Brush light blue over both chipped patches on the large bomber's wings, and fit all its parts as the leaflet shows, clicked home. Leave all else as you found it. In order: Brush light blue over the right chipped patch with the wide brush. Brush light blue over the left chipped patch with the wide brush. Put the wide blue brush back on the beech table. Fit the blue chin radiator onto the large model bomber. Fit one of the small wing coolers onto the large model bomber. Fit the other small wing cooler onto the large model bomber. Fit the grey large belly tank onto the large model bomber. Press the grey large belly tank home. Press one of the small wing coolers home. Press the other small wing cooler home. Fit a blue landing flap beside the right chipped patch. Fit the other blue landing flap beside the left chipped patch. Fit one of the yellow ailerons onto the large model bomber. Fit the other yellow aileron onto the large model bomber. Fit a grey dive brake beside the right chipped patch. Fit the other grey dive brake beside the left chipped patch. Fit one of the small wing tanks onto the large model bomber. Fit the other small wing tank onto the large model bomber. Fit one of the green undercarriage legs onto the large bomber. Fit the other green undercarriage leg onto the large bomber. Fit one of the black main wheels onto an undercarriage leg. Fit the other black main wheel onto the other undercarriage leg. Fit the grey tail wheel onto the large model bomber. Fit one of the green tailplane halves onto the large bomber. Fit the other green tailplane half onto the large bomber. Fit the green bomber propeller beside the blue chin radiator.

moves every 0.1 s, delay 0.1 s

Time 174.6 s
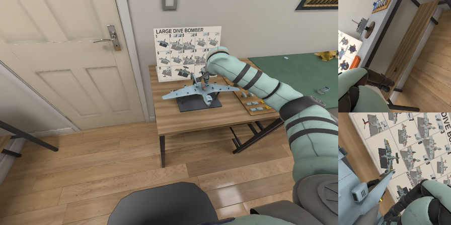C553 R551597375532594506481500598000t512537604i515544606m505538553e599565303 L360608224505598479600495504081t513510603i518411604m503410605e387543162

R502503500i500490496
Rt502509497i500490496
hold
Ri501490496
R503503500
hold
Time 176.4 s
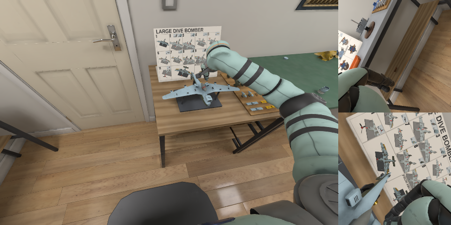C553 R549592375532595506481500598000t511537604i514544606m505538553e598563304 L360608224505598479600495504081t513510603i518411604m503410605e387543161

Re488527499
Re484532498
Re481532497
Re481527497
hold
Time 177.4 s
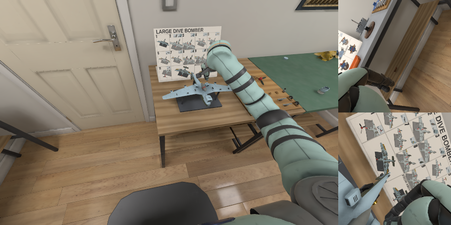C553 R550591375532594506481500598000t511537604i514544606m505538553e590580303 L360608224505598479600495504081t513510603i518411604m503410605e387543161

R541500493501500507500t502493500i500505500m500499506e530505479
R550506491501500508500t501486500i499511500m500499505e534508472
R553509491501500507500t501486500i499511500m500499507e533507469
R552511491501500506500e530505468
R551512491501500506500t500495500e526505468
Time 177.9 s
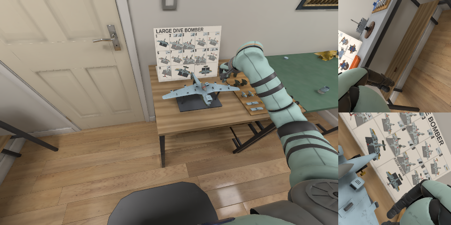C553 R572591371522597508481497598005t513527604i513552605m505537559e605581291 L360607224505598479600495504081t513510603i518411604m503410605e387543161

R551512491501500507500e521505469
R552511491501500507500e518505471
R552511491501500506500e514504474
R551512491500500506500e511504478
R551513491501500506500e508504481
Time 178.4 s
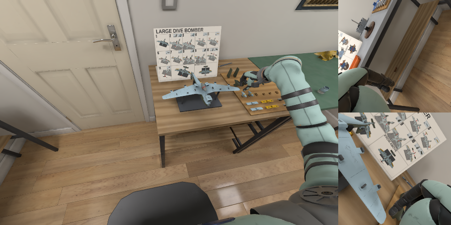C553 R600598367509599509481492598012t513522604i513556605m505536562e617584275 L360608224505598479600495504081t513510603i518411604m503410605e387543162

R548515491501500506500e505505485
R539519493501500505500
R528525494500500503500
R514524497
R504519498
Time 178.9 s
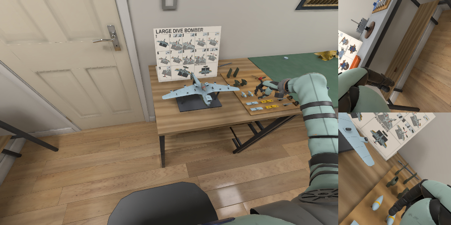C553 R622609364498599510481489598012t513522604i513556605m505536562e618587268 L360608224505598479600496504081t513510603i518411604m503410605e386543162

R501509499
R500502499
hold
hold
R499504499501500500500
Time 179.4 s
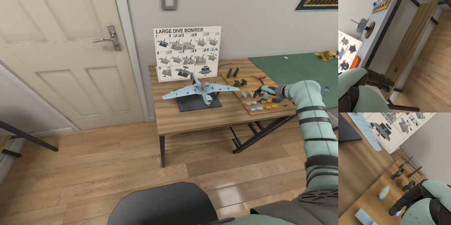C553 R624615363498599510482490598012t513522604i513556605m505536562e617589267 L360608224505598479600496504081t513510603i518411604m503410605e386543162

R498509499
R499510499
R500509499
R500508499
R500506499
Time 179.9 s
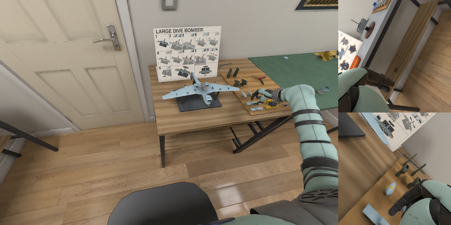C553 R623620363498599511482489598012t513522604i513556605m505536562e616591266 L360608224505598479600496504081t513510603i518411604m503410605e386543162

R500503499
hold
hold
Rt500503500i500498500
Rt500505500i500496500
Rt500505500i500496500
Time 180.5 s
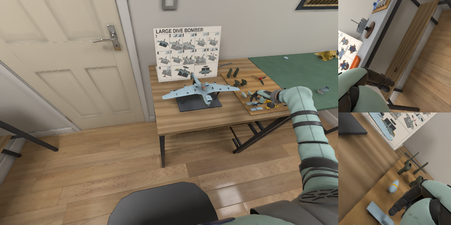C553 R623622363498599511482489598010t513523604i513555605m505536562e615592266 L360608224505598479600496504081t513510603i518411604m503410605e386543162

Rt500505500i500495500
Rt500504500i500495500
Rt500504500i500495500
Rt500499500i501495500
R500498500i501494500
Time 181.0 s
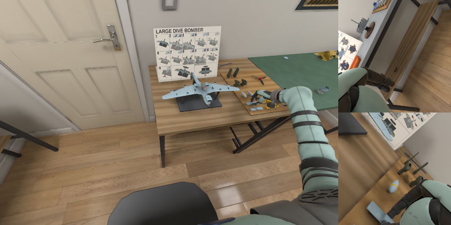C553 R623622363498599511481489598002t513528605i513549606m505536562e615592266 L360608224505598479600496504081t513510603i518411604m503410605e386543162

Rt500503499i500497499
R500497499t501509498i501495498m500500499
R500494499t501514496i501493496m500500497
R500491499i502492496
R500488499i502491497m500500497
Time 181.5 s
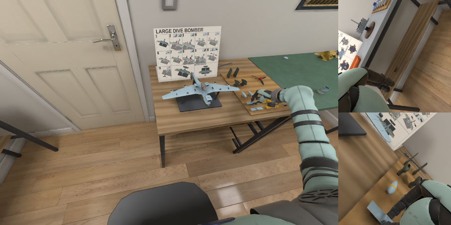C553 R623620363498599511482489598000t513529604i513548605m505536560e616592266 L360608224505598479600496504081t513510603i518411604m503410605e386543162

R500486499t501509497m500500497
R500486499i501490497
R500490499m500500497
hold
hold
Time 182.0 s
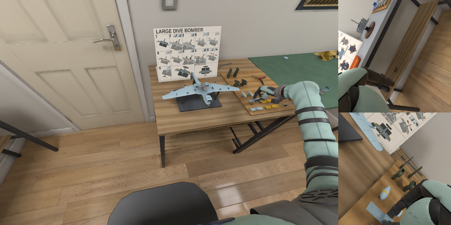C553 R623615363498599511482489598000t513530604i514548606m505537556e617589267 L360608224505598479600496504081t513510603i518411604m503410605e386543162

Rm500500498
R500496499
R499487499
R496477500501501500500m500501498e503494502
R486470503501501501500e502493506
